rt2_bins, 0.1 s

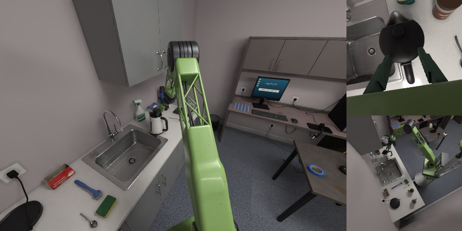R 974 -90 226, 41 32 -85, 62 -79 1, 60. Base. Camera 22 161 846, 77 -32 -55, -38 -92 0

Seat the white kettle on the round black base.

0 119 121 119 128 128 128 108 128 128 128
